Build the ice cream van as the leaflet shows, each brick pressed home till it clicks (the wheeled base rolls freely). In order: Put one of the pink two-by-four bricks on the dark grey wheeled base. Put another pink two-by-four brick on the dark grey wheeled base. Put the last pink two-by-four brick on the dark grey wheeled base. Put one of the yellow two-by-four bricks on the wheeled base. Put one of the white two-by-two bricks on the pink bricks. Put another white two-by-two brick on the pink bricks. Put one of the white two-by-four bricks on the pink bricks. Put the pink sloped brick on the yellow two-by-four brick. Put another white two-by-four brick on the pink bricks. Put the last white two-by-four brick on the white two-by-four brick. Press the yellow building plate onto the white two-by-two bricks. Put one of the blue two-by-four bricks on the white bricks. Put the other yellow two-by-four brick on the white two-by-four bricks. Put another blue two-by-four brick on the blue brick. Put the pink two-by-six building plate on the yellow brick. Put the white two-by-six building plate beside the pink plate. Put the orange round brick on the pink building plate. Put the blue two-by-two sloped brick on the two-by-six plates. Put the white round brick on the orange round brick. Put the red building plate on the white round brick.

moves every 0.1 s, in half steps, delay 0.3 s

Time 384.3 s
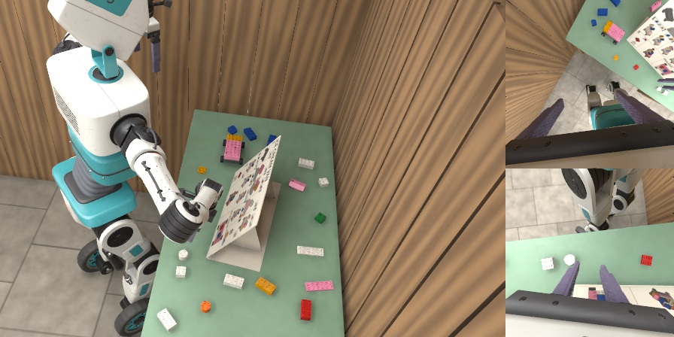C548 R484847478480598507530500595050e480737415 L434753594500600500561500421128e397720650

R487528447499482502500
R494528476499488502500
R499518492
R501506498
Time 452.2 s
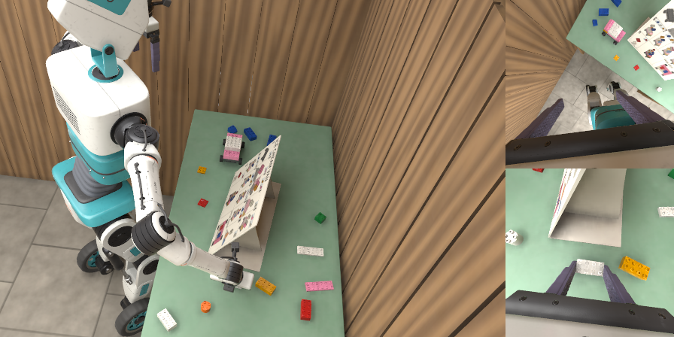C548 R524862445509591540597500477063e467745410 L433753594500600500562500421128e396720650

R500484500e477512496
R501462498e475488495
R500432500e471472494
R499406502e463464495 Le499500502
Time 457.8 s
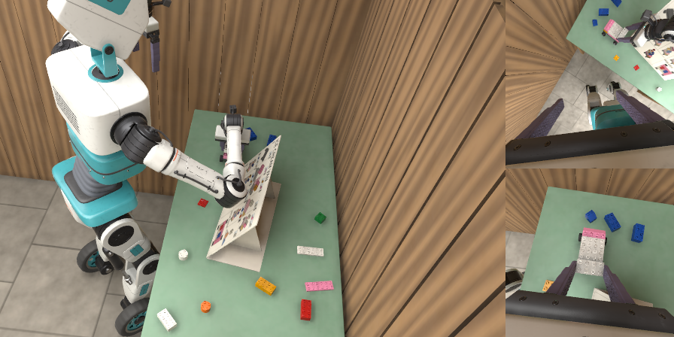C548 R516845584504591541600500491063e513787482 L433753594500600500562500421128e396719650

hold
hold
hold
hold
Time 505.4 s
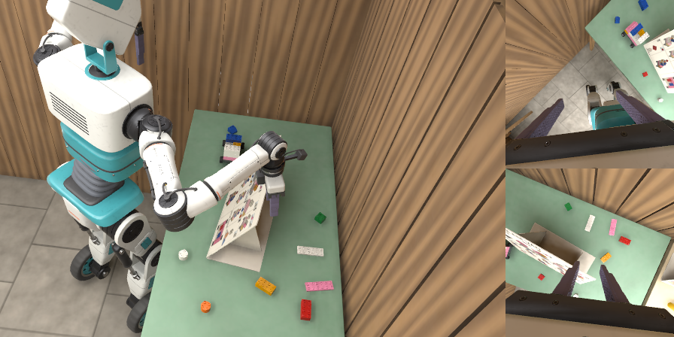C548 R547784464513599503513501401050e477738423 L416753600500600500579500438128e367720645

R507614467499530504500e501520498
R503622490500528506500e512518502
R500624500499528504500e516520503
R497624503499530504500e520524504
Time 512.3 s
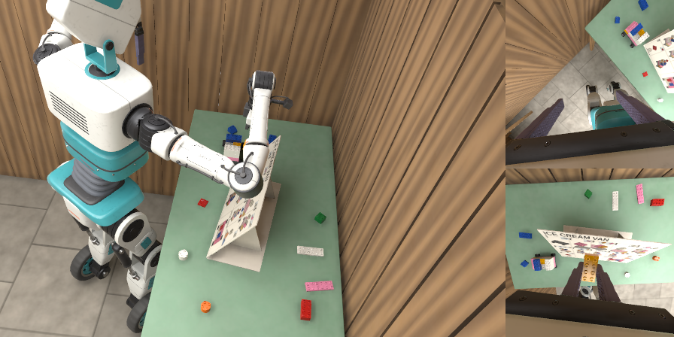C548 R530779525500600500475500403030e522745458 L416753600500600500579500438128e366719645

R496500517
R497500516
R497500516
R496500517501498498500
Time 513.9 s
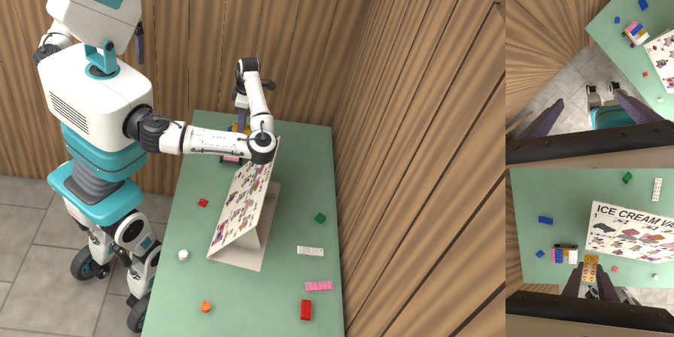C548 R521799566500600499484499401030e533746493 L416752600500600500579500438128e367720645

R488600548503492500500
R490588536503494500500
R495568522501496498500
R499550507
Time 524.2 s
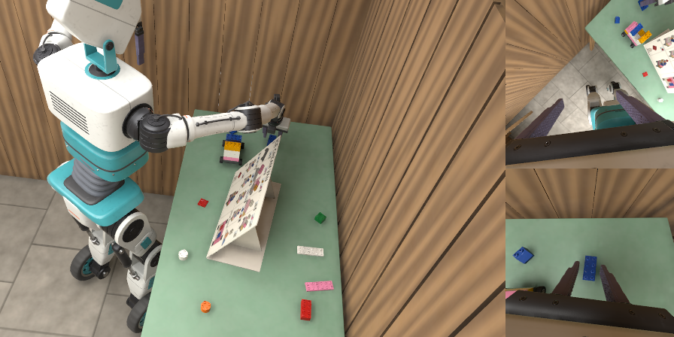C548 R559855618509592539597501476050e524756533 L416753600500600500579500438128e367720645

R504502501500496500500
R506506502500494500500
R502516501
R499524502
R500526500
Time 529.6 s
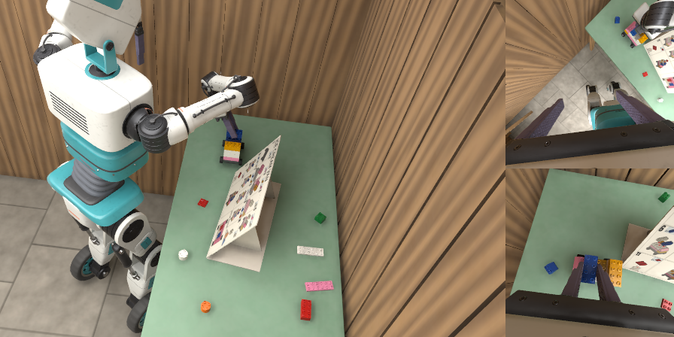C548 R518837599540592498494500400031e518736542 L416753600500600500579500438128e367720645

hold
hold
hold
hold
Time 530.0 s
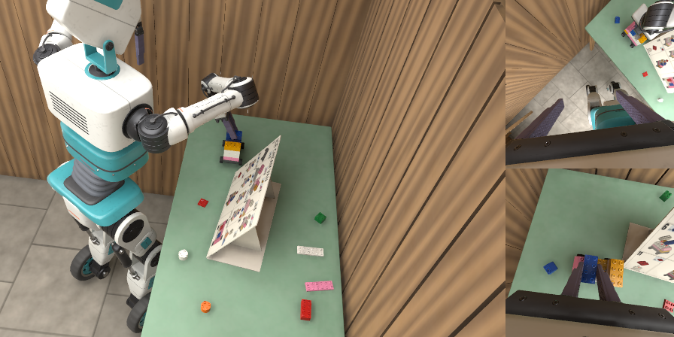C548 R518838600540592498494500400031e518738543 L416753600500600500579500438128e367720645

R501498498
R501494498
hold
hold
R498504499
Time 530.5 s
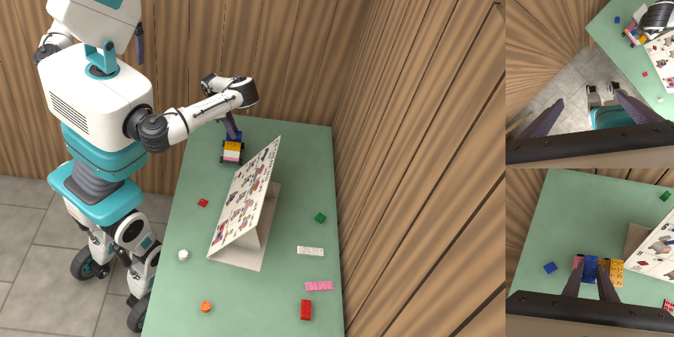C548 R518838599540592498494500400031e518738543 L416753600500600500579500438128e367720645

R500508500
hold
hold
hold
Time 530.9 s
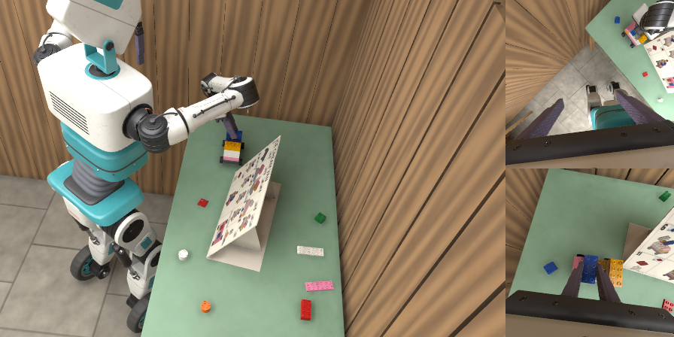C548 R518838599540592498494500400031e518737542 L416753600500600500579500438128e367720645

hold
hold
R500510500
R500520500
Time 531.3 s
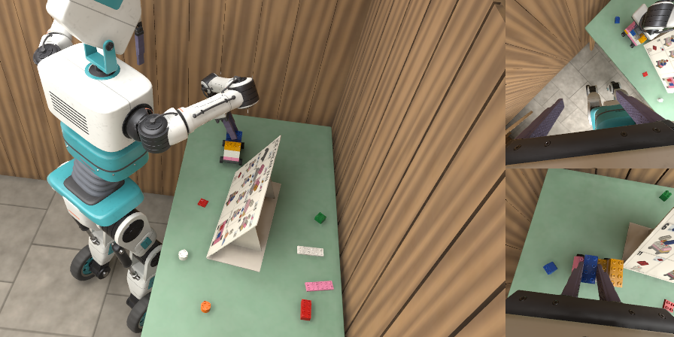C548 R518838599540592498494500400031e518738543 L416753600500600500579500438128e367720645

R500528497
R500536494
R501532496
R501530493
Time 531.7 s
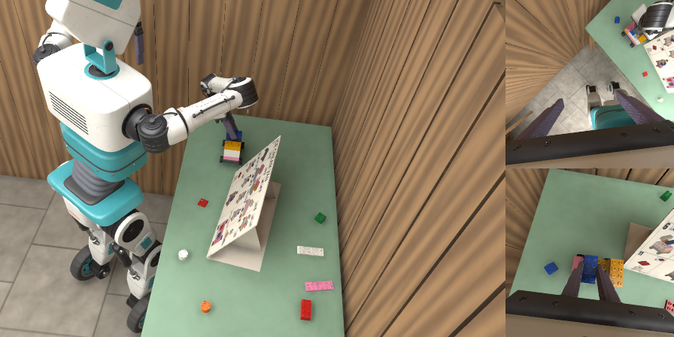C548 R518839600541591498493501400031e518738543 L416752599500600500579500438128e367720645

R501518493
R501504493
R500502494
hold
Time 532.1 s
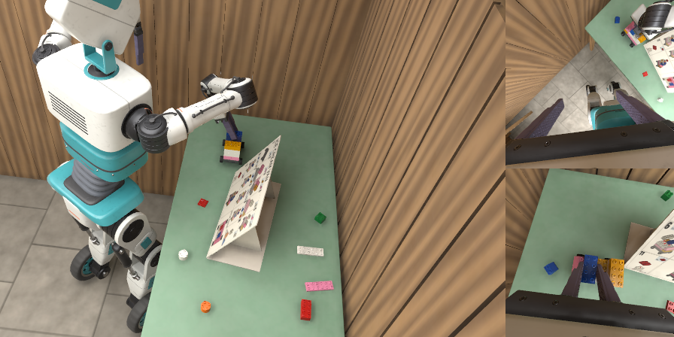C548 R518839600541591498494501400031e518739543 L416753599501600500579500438128e367720645

hold
R500502500
hold
hold
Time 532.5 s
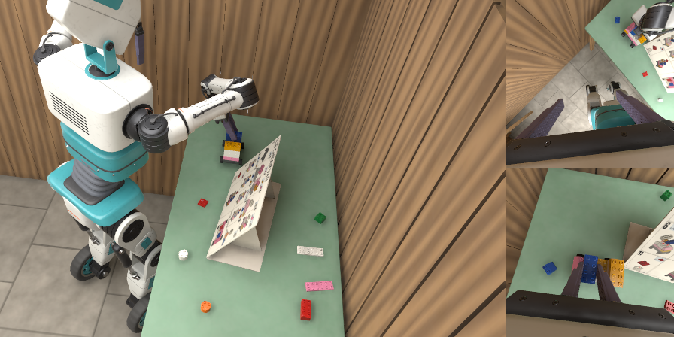C548 R518839599541591498494501400031e518738543 L416753600500600500579500438128e367720645

hold
R500502500499500502514
hold
hold
hold
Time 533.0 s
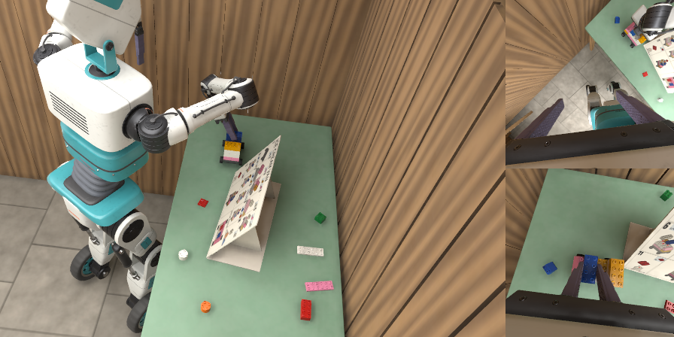C548 R518839599541591498494500400031e518738543 L416752600500600500579500438128e367720645

hold
hold
hold
hold
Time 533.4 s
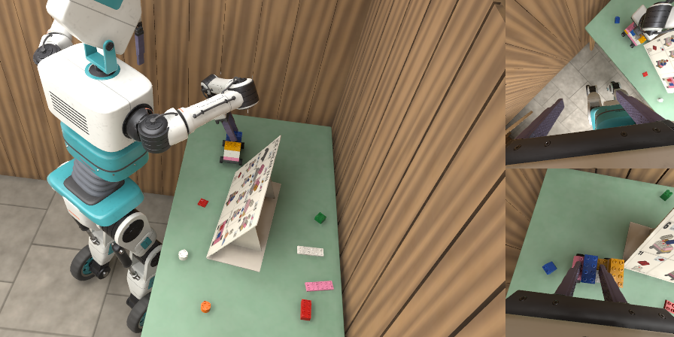C548 R518839599540592497494500400045e518739543 L416753600500600500579500438128e367720645

R500478500
R504452498
R524430494
R546420489500498503500e518448455
R571420481e523454441
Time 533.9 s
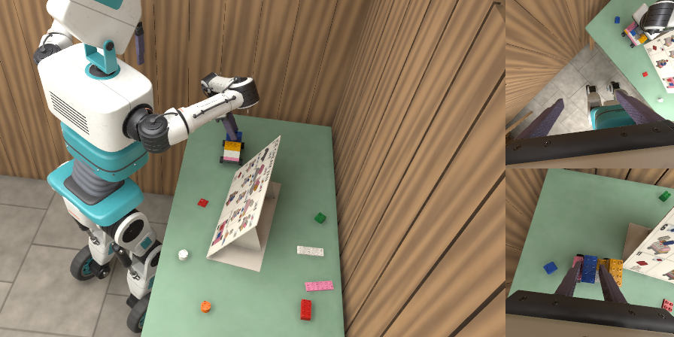C548 R518836599540592497494500400045e519738542 L416753600500600500579500438128e367720645

R589426476500498503505e527468431
R597430475499496504500
R597432475499496504500
R599432473500498503500
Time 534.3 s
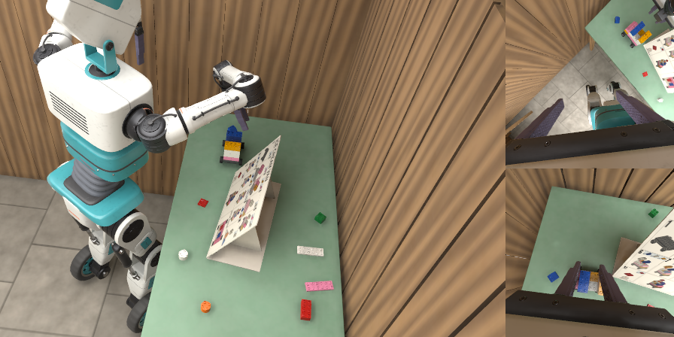C548 R530819596539592498495500400045e522728533 L416752600500600500579500438128e367720645

R599436466499498502500
R594452448499496502500
R586470429500496503500
R571494410500496503500e513506417
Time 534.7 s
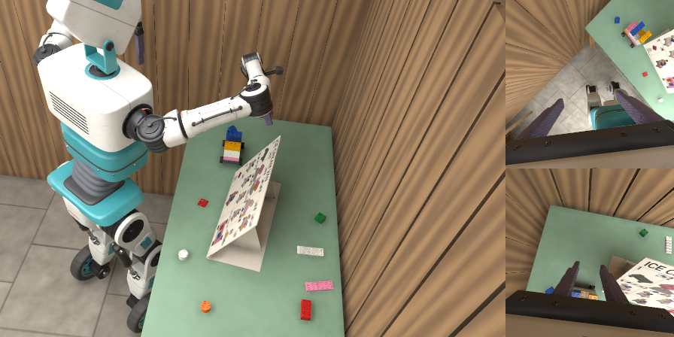C548 R552803590536593499498500400050e527724518 L416753600500600500579500438128e367720645

R551516396e509512406
R536534389499498502500
R528544390499496504500e503548398
R526546389
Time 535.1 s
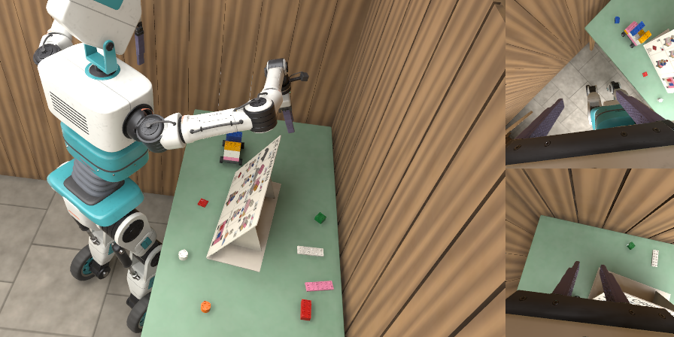C548 R570799572533594500501500400050e530724503 L416753600500600500579500438128e367720645

R526544386500498503500
R525544387499496504500
R525546390
R525546390499498504500
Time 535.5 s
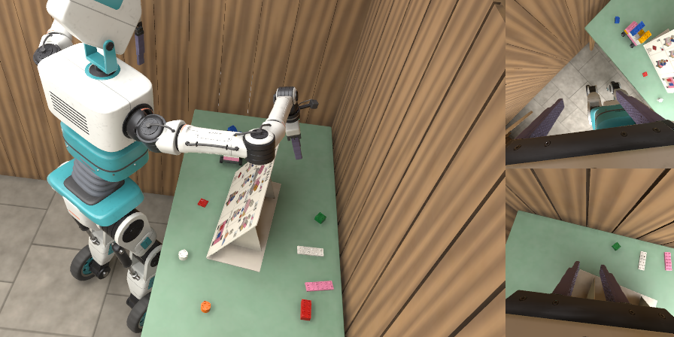C548 R576808547531595501503500400050e530733479 L416753600500600500579500438128e367720645

R526544389499498504500
R526542389500498503500
R525544387499496502500
R526544386497496503500
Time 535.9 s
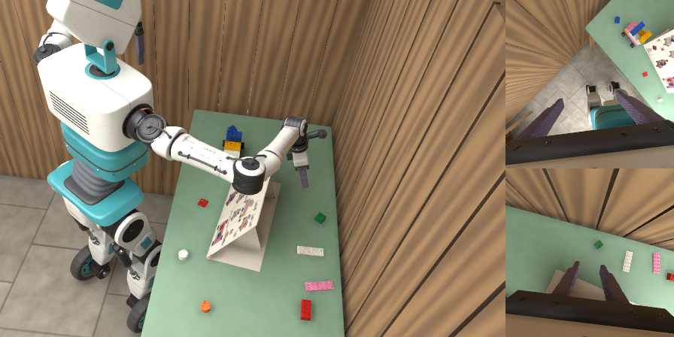C548 R582818522528596502505500400050e524743460 L416753600500600500579500438128e367720645

R526544389
R526544389500498503500
R526544389500496503500
R526544389499496502500
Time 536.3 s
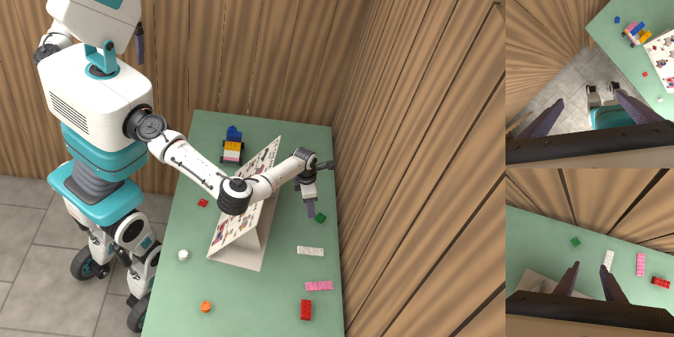C548 R587828497526597502508500400050e515750448 L416753600500600500579500438128e367720645

R525544390497498503500
R525546390499498504500
R524546394500496503500e521484518
R518548411499496502500e531482531
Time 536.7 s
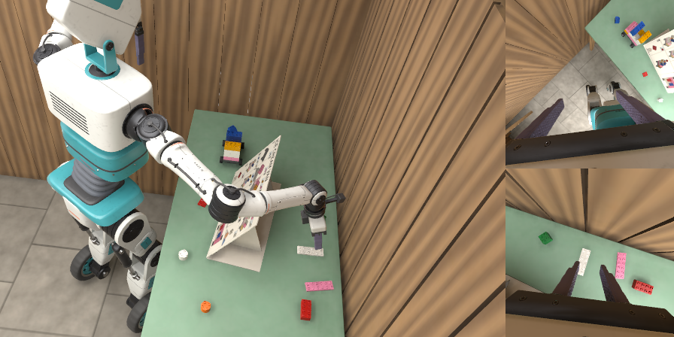C548 R593838472523597502511500401050e510752443 L416753600500600500579500438128e367720645

R516546432
R514540459
R507534480500498500500
R504522493
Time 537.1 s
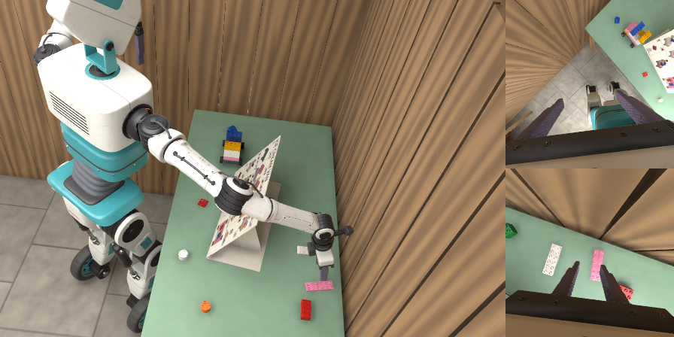C548 R597849451520598503513500401050e515750447 L416752600500600500579500438128e367720645

hold
hold
hold
hold
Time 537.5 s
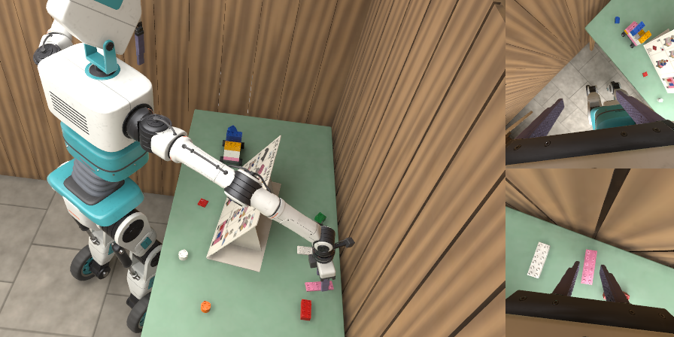C548 R599855446520598503514500401050e521750455 L416753600500600500579500438128e367720645

R497514500500502500500
R494528500
R497532500
R500530500
R500522500e502520510
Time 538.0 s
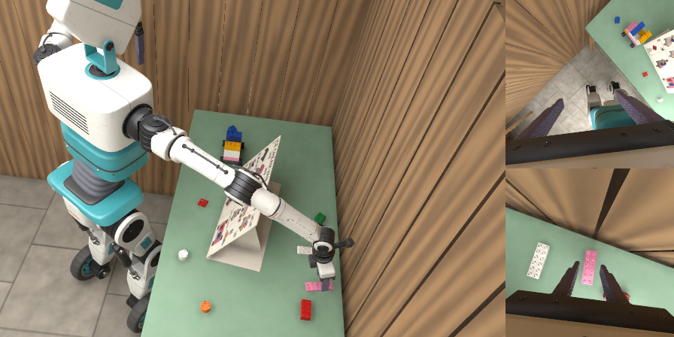C548 R598856446521598503513500401050e521751456 L416753600500600500579500438128e367720645

R500512500
hold
R500502503
R500502500500500500460
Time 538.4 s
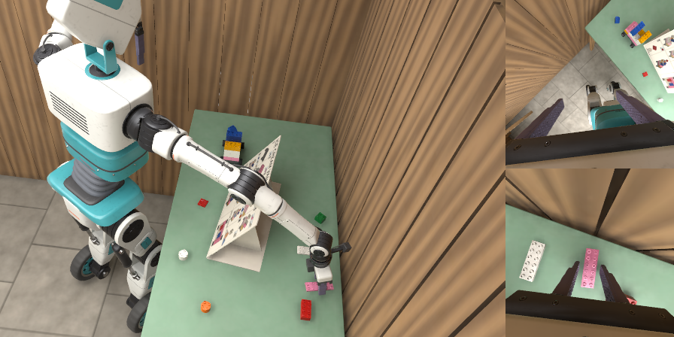C548 R598862447520598503513500401050e523755460 L416753600500600500579500438128e367720645

R500500500500500500460
R500500500500500500460
hold
R500500500500500500460
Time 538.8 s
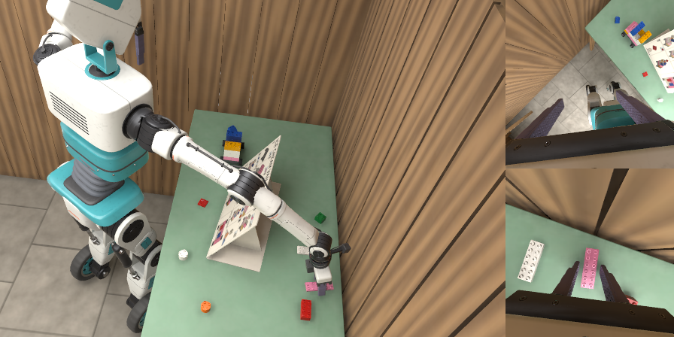C548 R598863446521598503513500401050e523755460 L416753600500600500579500438128e367720645

R500502500500500500469
hold
hold
R500478500
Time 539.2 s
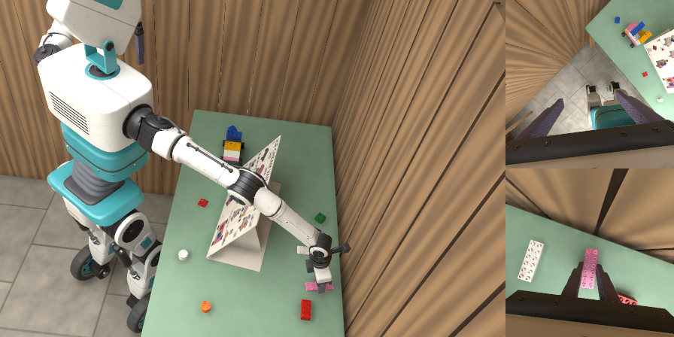C548 R598863446521598503513500401031e523755460 L416753600500600500579500438128e367720645

R499456504
R497440529500494500500
R498436558500486500500
R500446587499480502500
R498464608499478502500
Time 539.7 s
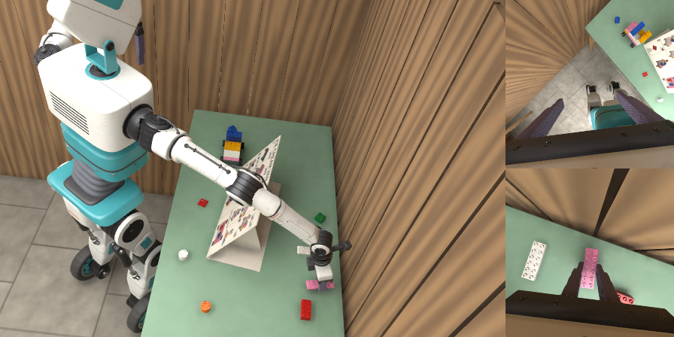C548 R598858446521598503513500401031e521752456 L416753600500600500579500438128e367720645

R497474621500478500500
R496478625500476500500
R495480624502476501500
R495480624502478501500
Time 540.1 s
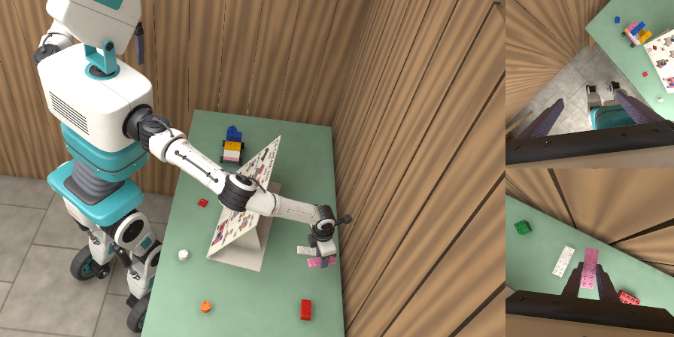C548 R598846465520598505526499403031e517749450 L416753600500600500579500438128e367720645

R496480625500478500500
R498478624500476500500
R496478622502476501500
R498478624502478501500
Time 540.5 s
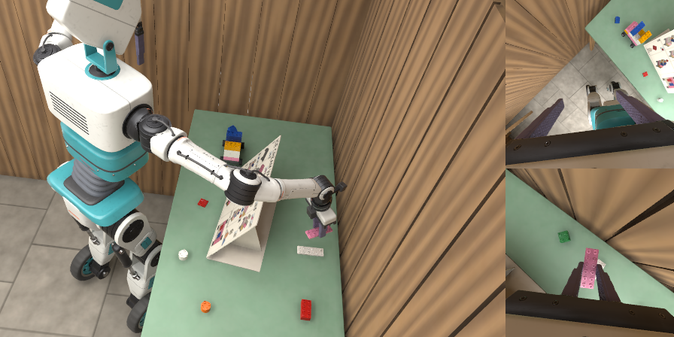C548 R597842492519598509543500410031e521748456 L416753600500600500579500438128e367720645

R496480625500478500500
R496478625500478500500
R496478622500478500500
R498478624501478498500
